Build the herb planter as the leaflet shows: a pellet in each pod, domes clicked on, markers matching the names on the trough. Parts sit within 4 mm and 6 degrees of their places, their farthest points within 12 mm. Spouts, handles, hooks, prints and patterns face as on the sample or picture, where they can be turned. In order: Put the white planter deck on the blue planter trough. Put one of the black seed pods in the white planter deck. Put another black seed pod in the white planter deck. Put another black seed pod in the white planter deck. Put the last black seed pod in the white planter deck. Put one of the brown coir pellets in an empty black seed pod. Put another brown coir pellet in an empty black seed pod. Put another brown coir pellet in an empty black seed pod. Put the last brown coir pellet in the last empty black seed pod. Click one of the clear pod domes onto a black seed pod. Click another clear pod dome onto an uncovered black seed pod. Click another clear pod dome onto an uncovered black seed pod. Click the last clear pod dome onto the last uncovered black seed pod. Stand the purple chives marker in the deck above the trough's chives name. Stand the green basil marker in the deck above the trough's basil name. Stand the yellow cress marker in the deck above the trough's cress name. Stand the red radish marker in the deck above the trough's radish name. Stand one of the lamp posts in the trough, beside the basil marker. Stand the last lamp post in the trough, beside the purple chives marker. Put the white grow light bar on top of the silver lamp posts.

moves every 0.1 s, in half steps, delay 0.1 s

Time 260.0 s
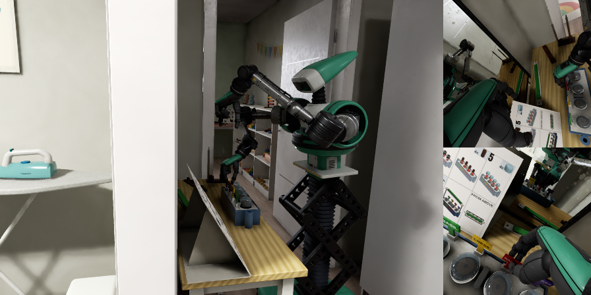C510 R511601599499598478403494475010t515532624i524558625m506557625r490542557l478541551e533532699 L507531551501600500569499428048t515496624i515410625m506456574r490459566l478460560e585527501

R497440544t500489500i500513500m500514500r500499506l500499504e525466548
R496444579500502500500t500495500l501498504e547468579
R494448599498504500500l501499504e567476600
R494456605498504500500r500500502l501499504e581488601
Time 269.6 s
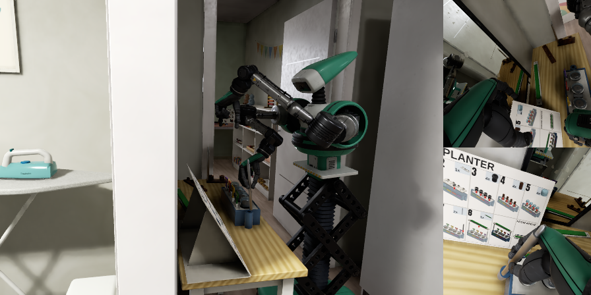C510 R530590548503595469401507509005t515535624i524553626m506556625r490543556l478542551e532528641 L507531552501600500569499428048t515496624i515410625m506456574r490459566l478460560e585527501

R502502500500500500500
R500500500
hold
R500498500502500502500
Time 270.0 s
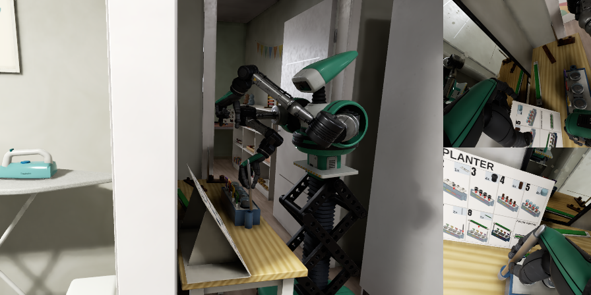C510 R530590548503595469401506509005t515535624i524553626m506556625r490543556l478542551e532529642 L507531551501600500569499428048t515496624i515410625m506456574r490459566l478460560e585527501

R506498499505500513500e505510487
R513498499508500520500e508520479
R511500498505500515500e507522485
Re503516496
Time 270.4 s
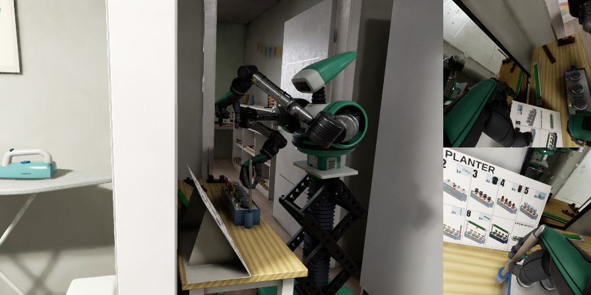C510 R531590548494596473400496509005t515535624i524553626m506556625r490543556l478542551e533531638 L507531551501600500569499428048t515496624i515410625m506456574r490459566l478460560e585527501

R500500502500500500500
R500500502
hold
hold
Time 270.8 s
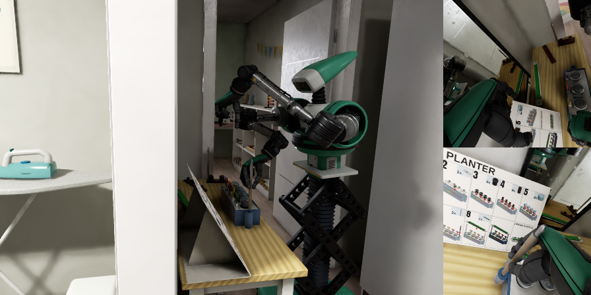C510 R531590548494596473400496509005t515535624i524553626m506556625r490543556l478542551e533533639 L507531551501600500569499428048t515496624i515410625m506456574r490459566l478460560e585527501

R500504500
R500508500e502518500
R500510502e502526502
R498510502e501526504
R498512502e502524502
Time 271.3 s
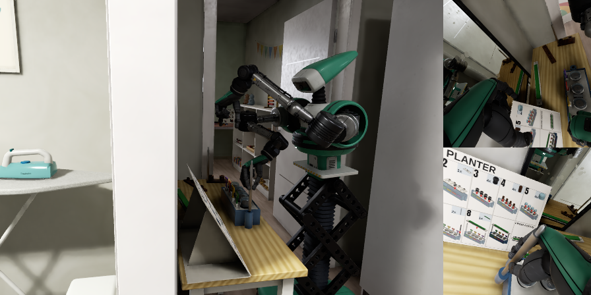C510 R531592548494596473400496509005t515535624i524553626m506556625r490543556l478542551e533537639 L507531551501600500569499428048t515496624i515410625m506456574r490459566l478460560e585527501

R498512502e502522502
Re502514502
R500506502
hold
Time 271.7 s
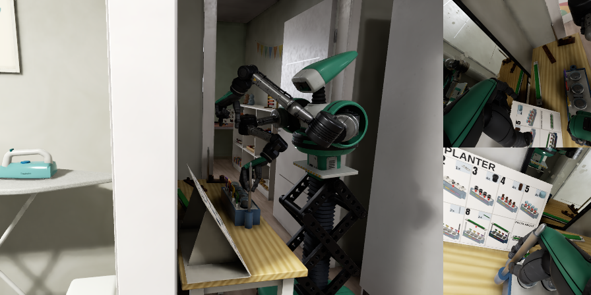C510 R530593548494596473400496509004t515535624i524553626m506556625r490543556l478542551e533540640 L507531552501600500569499428048t515496624i515410625m506456574r490459566l478460560e585527501

hold
R502506500500500502500t501513496i498494497m499494498
R502510500t501517494i497492496m499492497e502518498
R502512500502500502500e504526499
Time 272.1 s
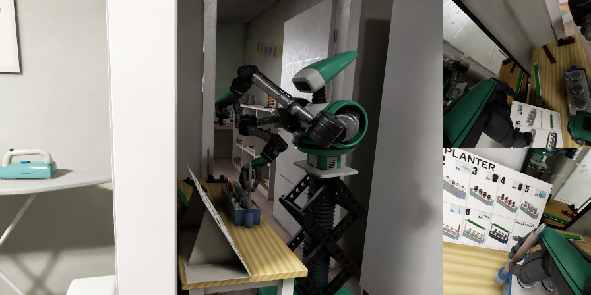C510 R530594548493596472401495509004t515535624i524553625m506556625r490543556l478542551e533541640 L507531552501600500569499428048t515496624i515410625m506456574r490459566l478460560e585527501

R502514500t501518493i498491496m500491496e506528499
R502520500t501517494e506524501
R500526500e505526503
R500530500i497491497m499490496e505530503
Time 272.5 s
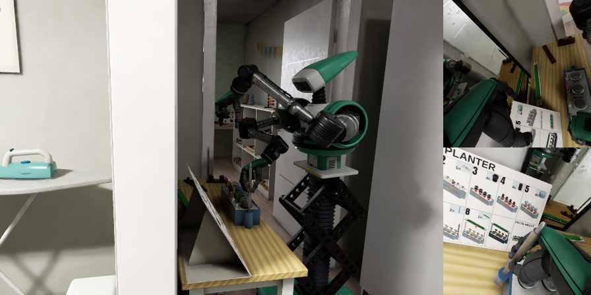C510 R530595548492596472401494509003t516536623i525552625m506556625r490543556l478542551e534545640 L507531552501600500569499428048t515496624i515410625m506456574r490459566l478460560e585527501

R500532500e507530504
R502534500e507530504
R502532500e509528504
R502534500e509530504
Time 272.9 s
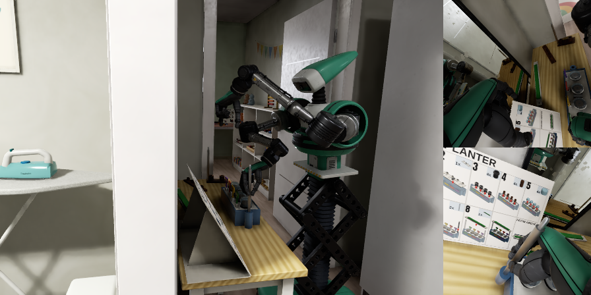C510 R530598548492596472401494509002t516537623i524552625m505556625r490543556l478542551e536551641 L507531552501600500569499428048t515496624i515410625m506456574r490459566l478460560e585527501

R500534500e509528504
R502536502e509530504
R500534502t499516494m500489495e509528504
hold
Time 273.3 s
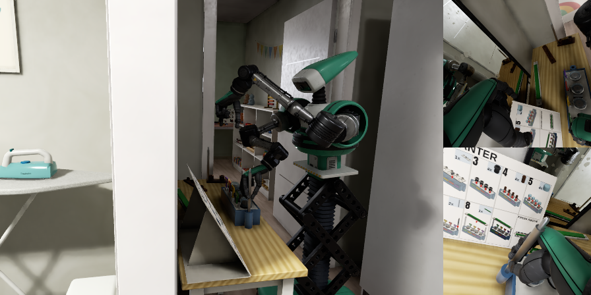C510 R530602548492596472401494509002t516537623i524552625m505556625r490543556l478542551e537555641 L507531552501600500569499428048t515496624i515410625m506456574r490459566l478460560e585527501

hold
R502508500
R502502500e505512503
R500500500
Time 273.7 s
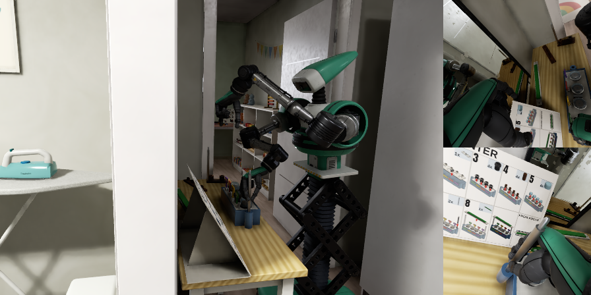C510 R530603548492596473401494509002t516537623i524552625m505556626r490543556l478542551e538557641 L507531551501600500569499428048t515496624i515410625m506456574r490459566l478460560e585527501

Rt498515495
R500502500500500500500
hold
Rt499512496i498494497m500491496
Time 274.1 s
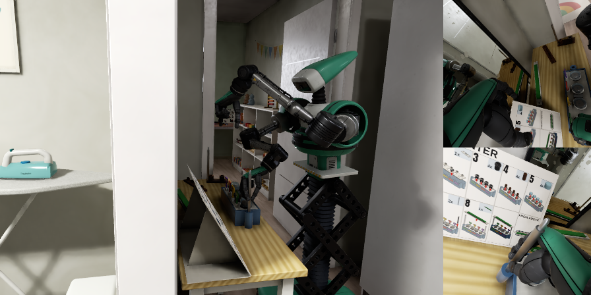C510 R530603548492596472401495510003t515536624i524552625m505556626r490543556l478542551e538557642 L507531552501600500569499428048t515496624i515410625m506456574r490459566l478460560e585527501

R502502502t500504499i499498499m500497499
Rt500499500i500501500m500501500
Ri500501500m500501500
Rt500498500i500502500m500502500
Rt500498500i500502500m500503500
R502500502t500494500i500507500m500507500r500499501l500499501
R503496507t500488500i500515499m501512499r500500503l500500503
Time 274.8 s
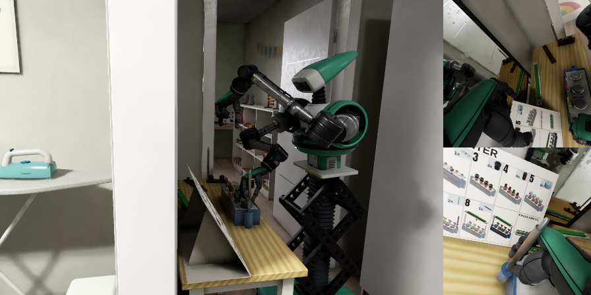C510 R530603548492596472401495509009t516534624i524556626m505559626r490543556l478542551e538558642 L507531551501600500569499428048t515496624i515410625m506456574r490459566l478460560e585527501

R501492515t500484501i501523499m501515500r500498506l500499503
R503486525t499481500i499522499m501517500r500499503l501497504
R503482533t499481500i499518500m501517500r500497504l501498505
R503472533t500481500i499515501m500517500r500499505l500500503
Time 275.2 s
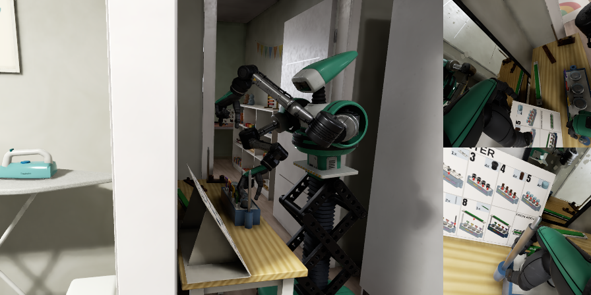C510 R531601552492596472401495509048t515516624i524580625m506577626r490541561l478539555e536557646 L507531551501600500569499428048t515496624i515410625m506456574r490459566l478460560e585527501

R503464527t500481500i500515501m500518500l500501503
R501458515t500482499i500514501m500518500r500500502l501500502
R502462502t500488499i500512499m500513500r500500501l501500501
R500476498t500495499i500507499l501500501
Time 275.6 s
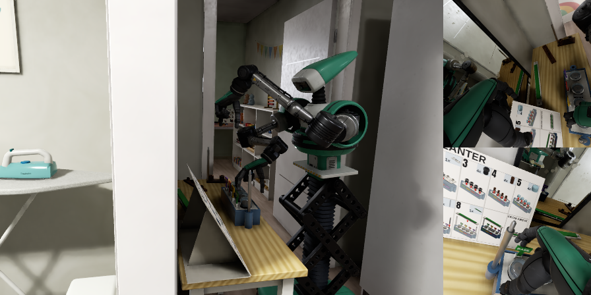C510 R531593557492596472401495510096t515490624i524601626m506601626r490540565l479539559e534555649 L507531552501600500569499428048t515496624i515410625m506456574r490459566l478460560e585527501

R500492498
hold
hold
R490476518500502500500t500506501i500499500m500498500e489484514
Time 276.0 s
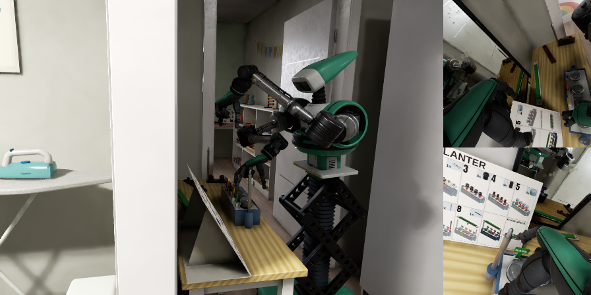C510 R531592556492596473401495509096t515490624i524603625m506603626r490540566l479539559e534555648 L507531551501600500569499428048t515496624i515410625m506456574r490459566l478460560e585527501

R478454538t500511501i500493500m500492500
R466442562500504500500t500514501i500490500m500489500
R461444580500506500500t500512500m500489500
R457446589498506500500t500511500i500492499m500489500e482478586
